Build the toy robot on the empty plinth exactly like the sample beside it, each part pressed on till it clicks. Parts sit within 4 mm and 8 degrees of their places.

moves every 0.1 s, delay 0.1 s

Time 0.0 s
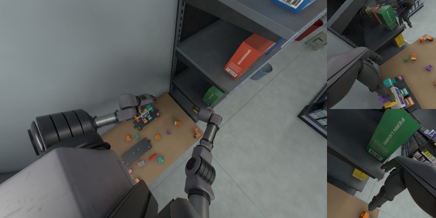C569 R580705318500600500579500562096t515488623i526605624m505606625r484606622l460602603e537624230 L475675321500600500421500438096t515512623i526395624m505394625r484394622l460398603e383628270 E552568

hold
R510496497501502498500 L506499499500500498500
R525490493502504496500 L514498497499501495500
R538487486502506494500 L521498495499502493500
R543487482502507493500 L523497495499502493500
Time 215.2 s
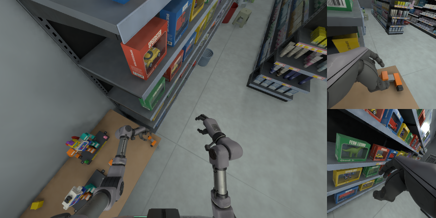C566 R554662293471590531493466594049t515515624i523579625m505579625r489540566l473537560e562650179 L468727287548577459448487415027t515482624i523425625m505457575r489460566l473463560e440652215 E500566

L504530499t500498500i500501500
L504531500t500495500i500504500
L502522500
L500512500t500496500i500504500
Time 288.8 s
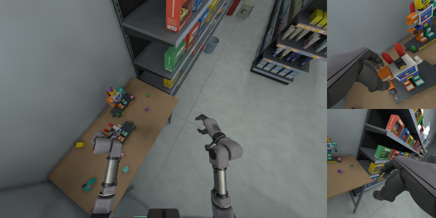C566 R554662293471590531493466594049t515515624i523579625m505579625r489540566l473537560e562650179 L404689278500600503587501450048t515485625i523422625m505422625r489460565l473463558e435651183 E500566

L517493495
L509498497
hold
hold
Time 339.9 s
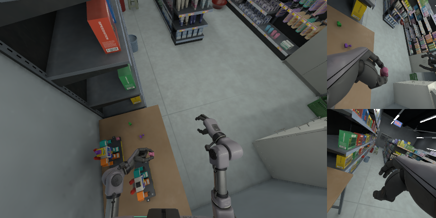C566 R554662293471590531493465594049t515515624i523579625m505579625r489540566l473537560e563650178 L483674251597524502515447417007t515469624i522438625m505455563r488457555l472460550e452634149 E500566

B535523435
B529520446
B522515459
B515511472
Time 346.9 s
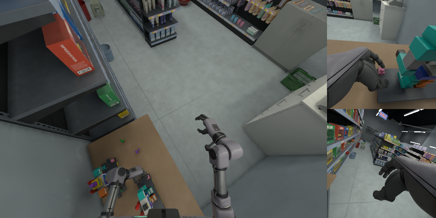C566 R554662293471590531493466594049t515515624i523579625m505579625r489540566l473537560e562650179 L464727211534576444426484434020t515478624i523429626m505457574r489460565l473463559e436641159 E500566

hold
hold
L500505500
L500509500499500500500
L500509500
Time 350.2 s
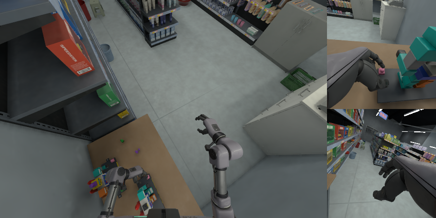C566 R554662293471590531493466594049t515515624i523579625m505579625r489540566l473537560e562650179 L464726212534575444426484434021t515479624i523428626m505457574r489460566l473463559e436641159 E500566

L471478541502496501500
L467484545502495502500
L466491545502495502500
L466495545502494502500
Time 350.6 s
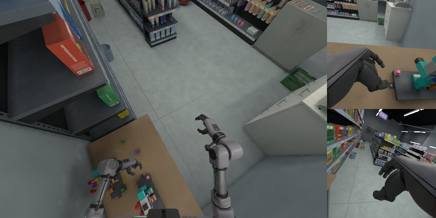C566 R554662293471590531493466594049t515515624i523579625m505579625r489540566l473537560e562650179 L450718232535578448431484429023t515480624i523427626m505457574r489460566l473463559e419642168 E500566

L465499544502494502500
L465502543503493502500
L464504544503493503500
L464506542503493503500
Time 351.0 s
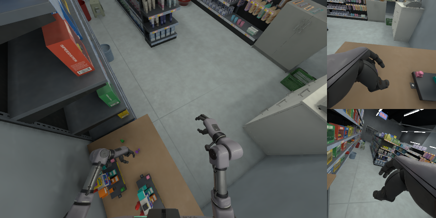C566 R554662293471590531493465594049t515515624i523579625m505579625r489540566l473537560e562650179 L436718250537581454439485422023t515480624i523427626m505457574r489460566l473463559e408642182 E500566

L463509542503492503500
L463511541503491502500
L463512540503491502500
L463514538504492503500
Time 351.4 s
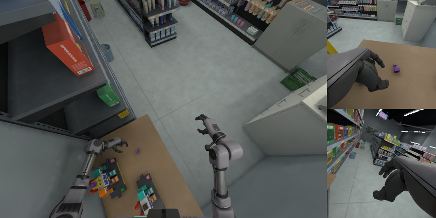C566 R554662293471590531493465594049t515515624i523579625m505579625r489540566l473537560e562650179 L421723268540583462449486415023t515480624i523427626m505457574r489460566l473463559e403643197 E500566

L464517536504492503500
L468519531503492502500
L478516521502494502500
L488512512
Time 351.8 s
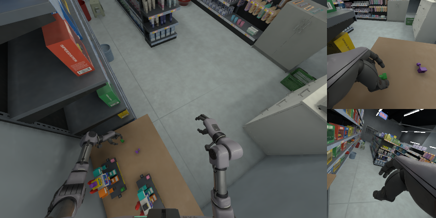C566 R554662293471590531493465594049t515515624i523579625m505579625r489540566l473537560e562650178 L408729281542586470459489410023t515480624i523427626m505457574r489460566l473463559e403642213 E500566

L495507505501499501500
hold
hold
hold
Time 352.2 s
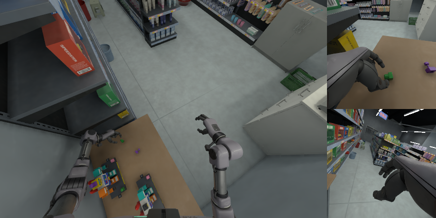C566 R554662293471590531493466594049t515515624i523579625m505579625r489540566l473537560e562650179 L406731282541586471459489409023t515480624i523427626m505457574r489460566l473463559e404642216 E500566

hold
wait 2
L508513496500499500500
L515525493t500499500i500501500
L515527494500499500500t500496500i500505500
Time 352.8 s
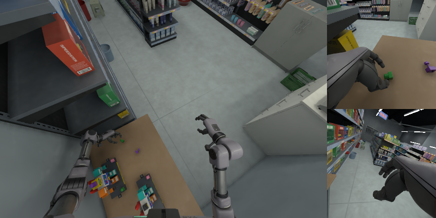C566 R554662293471590531493465594049t515515624i523579625m505579625r489540566l473537560e562650179 L408734281542586471460489409023t515480624i523427626m505457574r489460566l473463559e406643217 E500566

L507521497
L500512500t500496500i500505500
Lt500497500i500505500
L500501500t500497500i500505500
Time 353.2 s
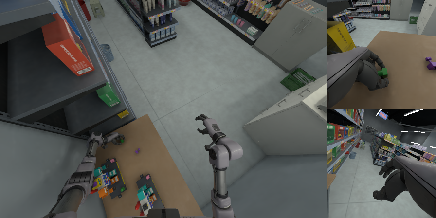C566 R554662293471590531493465594049t515515624i523579625m505579625r489540566l473537560e562650178 L411742281542586472461489409016t515476624i522433625m505457574r489460566l473463559e409643222 E500566

Lt500497500i500505500
Lt500497500i500505500
Lt500497500i500505500
Lt500497501i500506500
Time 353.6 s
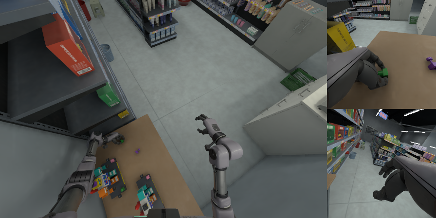C566 R554662293471590531493465594049t515515624i523579625m505579625r489540566l473537560e562650178 L411742281542587472461490409010t515473624i522438626m505457574r489460566l473463559e409644222 E500566

Lt500498500i500504499
Lt501493498i500508497m500500498r500499499l500500499
L500499498t501487496i499513495m500500497r500500497l500500497
L500490498t501486496i499513495m500500497
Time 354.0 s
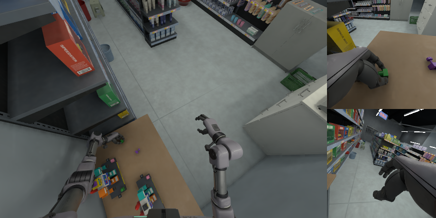C566 R554662293471590531493466594049t515515624i523579625m505579625r489540566l473537560e562650178 L411742281542587472461489409008t515472624i522440626m505457572r489460564l473463558e409644222 E500566

L499478499t502487497m500500497r500500497l500500497
L499465499t502492498i499508497m500500497r500500497l500500498
L500455500t503493499m500500497l500500498
L500449500t503491498i499509497m500500497r500500497l500500498
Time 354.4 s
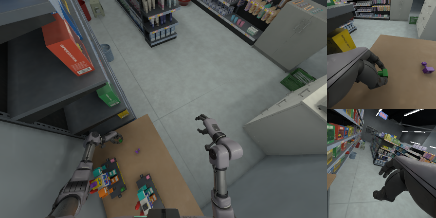C566 R554662293471590531493466594049t515515624i523579625m505579625r489540566l473537560e562650179 L411728280541587472461489409008t514471624i522440625m505457568r489460561l473463555e404643208 E500566

L500452500t502490498i499510497m500500497l500499498
L501469500t502488497i499512496m500500497r500499497l500499498
L501488500t502486496i499513495m500500497
Lt503485496i499514495m500499498l500499498
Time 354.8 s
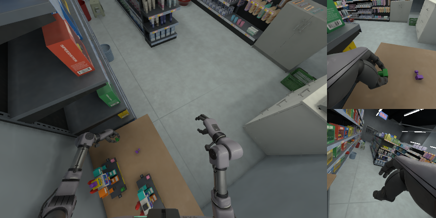C566 R554662293471590531493466594049t515515624i523579625m505579625r489540566l473537560e562650179 L411715280541587472461489409008t514471624i522440626m505457565r488459558l473462553e397639200 E500566

Lr500499499
Lm500499499l500499499
Lm500499499r500498499l500499499
hold
L499500499
hold
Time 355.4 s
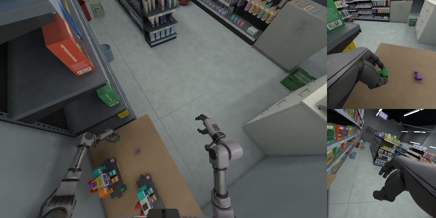C566 R554662293471590531493466594049t515515624i523579625m505579625r489540566l473537560e562650179 L411715280541587472461489409008t514471624i522440626m505455563r488457556l472460550e397639200 E500566

hold
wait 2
B502496500
B506491500
B512484500
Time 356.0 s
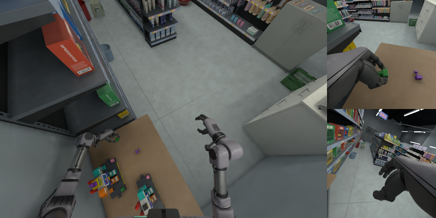C566 R554662293471590531493466594049t515515624i523579625m505579625r489540566l473537560e563650179 L410715280541587472461489409008t514471624i522440626m505455563r488457556l472460550e397639201 E500566

B517478500
Lt503488497i499513496 B521471500
Lt503492498i499508497 B525465501
Lt503494499i499507498m500500501r500500501l500500501 B529459501
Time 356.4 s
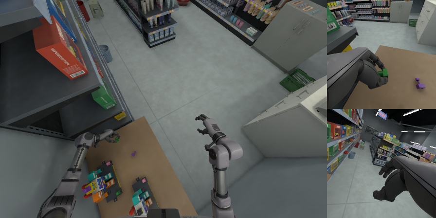C566 R554662293471590531493466594049t515515624i523579625m505579625r489540566l473537560e564650180 L411715280541587472461489409008t514471624i522440626m505455563r488457556l472460550e399639202 E500566

Lr500501501 B533455500
L501500501m500501502r500501501l500500502 B536452500
Lt501493498r500501501 B539448500
B540444500
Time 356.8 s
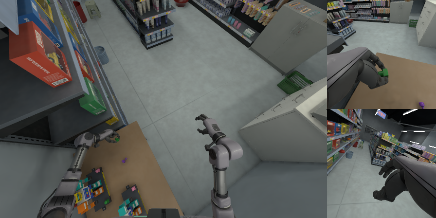C566 R554662293471590531493466594049t515515624i523579625m505579625r489540566l473537560e565650181 L411715280541587472461489409009t516472625i522440626m505456564r488458557l472460552e400639202 E500566

B541443500
B543441501
B545440501
B544440500
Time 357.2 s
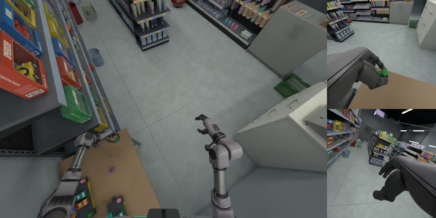C566 R554662293471590531493466594049t515515624i523579625m505579625r489540566l473537560e562650179 L411715280541587472461489409009t515472624i522440626m505456565r488458557l472460552e397639200 E500566

B543440500
B541443500
B540446500
B538449500
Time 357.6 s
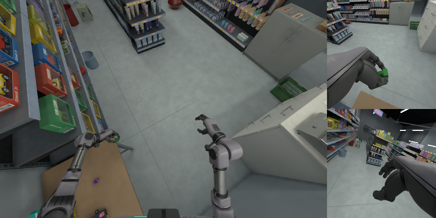C566 R554662293471590531493465594049t515515624i523579625m505579625r489540566l473537560e562650178 L411715280542586472461489409009t515472624i522440626m505456565r488458557l472460552e397639200 E500566

B535452500
B532457500
B528461501
B524467501
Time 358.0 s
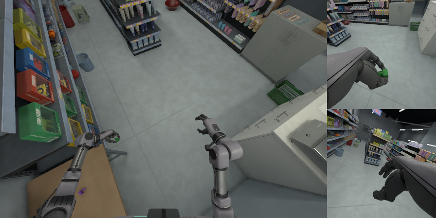C566 R554662293471590531493465594049t515515624i523579625m505579625r489540566l473537560e564650180 L411715280542586472461489409009t515472624i522440626m505456565r488458557l472460552e399639201 E500566

B520472500
B515479500
B511486500
B506492500
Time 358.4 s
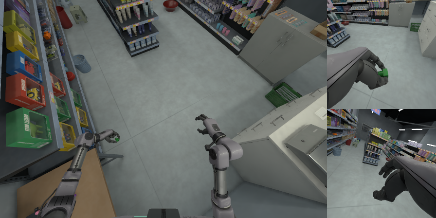C566 R554662293471590531493465594049t515515624i523579625m505579625r489540566l473537560e563650179 L411715280541587472461489409009t515472624i522440626m505456565r488458557l472460552e397639201 E500566

B502498501
B500500505
B499501511
B500500518
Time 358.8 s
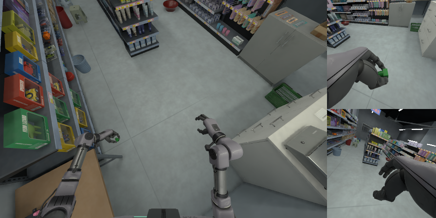C566 R554662293471590531493466594049t515515624i523579625m505579625r489540566l473537560e562650179 L411715280541587472461489409009t515472624i522440626m505456565r488458557l472460552e397639200 E500566

B500500525
B500499531
B500499536
B500500542
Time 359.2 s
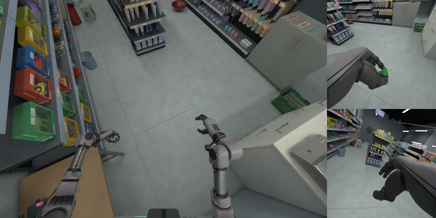C566 R554662293471590531493466594049t515515624i523579625m505579625r489540566l473537560e562650179 L411715280541587472461489409009t515472624i522440626m505456565r488458557l472460552e397639199 E500566

B500500547
B500500552
B500500557
B500500562
